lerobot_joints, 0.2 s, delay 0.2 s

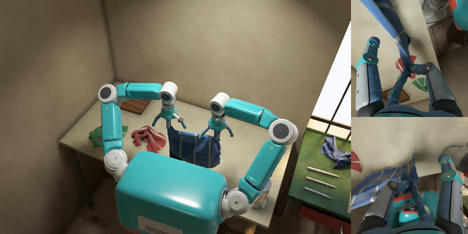R joints 138 52 -96 107 -46 82 47, 355 -94 307, 0 -1 -100, -89 -45 1, 0, tips 0 -6 123, 75 0 122, 0 6 124, -76 0 122. L joints 109 56 -59 113 -58 103 -78, 342 136 309, -1 0 -100, -97 -25 1, 0, tips 0 7 121, 76 0 122, 0 -4 119, -75 0 122. Torso joints 333. Base. Camera -667 -269 1460, 66 24 -71, 35 -94 0
{"right_j1.pos": 137.7, "right_j2.pos": 52.5, "right_j3.pos": -96.2, "right_j4.pos": 107.0, "right_j5.pos": -45.7, "right_j6.pos": 82.0, "right_j7.pos": 46.9, "right_grip.pos": 0, "right_thumb_x.pos": 0.0, "right_thumb_y.pos": -6.1, "right_thumb_z.pos": 122.7, "right_index_x.pos": 75.0, "right_index_y.pos": 0.0, "right_index_z.pos": 122.0, "right_middle_x.pos": 0.0, "right_middle_y.pos": 6.0, "right_middle_z.pos": 123.9, "right_ring_x.pos": -75.6, "right_ring_y.pos": 0.0, "right_ring_z.pos": 122.0, "left_j1.pos": 109.4, "left_j2.pos": 55.9, "left_j3.pos": -59.2, "left_j4.pos": 113.1, "left_j5.pos": -58.4, "left_j6.pos": 102.9, "left_j7.pos": -77.7, "left_grip.pos": 0, "left_thumb_x.pos": 0.0, "left_thumb_y.pos": 6.7, "left_thumb_z.pos": 120.5, "left_index_x.pos": 75.7, "left_index_y.pos": 0.0, "left_index_z.pos": 121.8, "left_middle_x.pos": 0.0, "left_middle_y.pos": -4.3, "left_middle_z.pos": 119.4, "left_ring_x.pos": -75.4, "left_ring_y.pos": 0.0, "left_ring_z.pos": 121.9, "t1.pos": 333.3, "forward.pos": 0.0, "left.pos": 0.0, "turn_left.pos": 0.0}

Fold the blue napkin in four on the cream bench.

{"right_j1.pos": 139.0, "right_j2.pos": 53.4, "right_j3.pos": -96.4, "right_j4.pos": 108.3, "right_j5.pos": -44.7, "right_j6.pos": 82.0, "right_j7.pos": 50.2, "right_grip.pos": 0, "right_thumb_x.pos": 0.0, "right_thumb_y.pos": 15.6, "right_thumb_z.pos": 107.2, "right_index_x.pos": 75.3, "right_index_y.pos": 0.0, "right_index_z.pos": 122.3, "right_middle_x.pos": 0.0, "right_middle_y.pos": -25.8, "right_middle_z.pos": 96.3, "right_ring_x.pos": -75.9, "right_ring_y.pos": 0.0, "right_ring_z.pos": 121.9, "left_j1.pos": 110.6, "left_j2.pos": 56.1, "left_j3.pos": -60.0, "left_j4.pos": 112.5, "left_j5.pos": -58.1, "left_j6.pos": 103.0, "left_j7.pos": -80.8, "left_grip.pos": 0, "left_thumb_x.pos": 0.0, "left_thumb_y.pos": -9.4, "left_thumb_z.pos": 109.4, "left_index_x.pos": 76.1, "left_index_y.pos": 0.0, "left_index_z.pos": 121.6, "left_middle_x.pos": 0.0, "left_middle_y.pos": 17.4, "left_middle_z.pos": 102.4, "left_ring_x.pos": -75.8, "left_ring_y.pos": 0.0, "left_ring_z.pos": 121.8, "t1.pos": 333.9, "forward.pos": 0.0, "left.pos": 0.0, "turn_left.pos": 0.0}
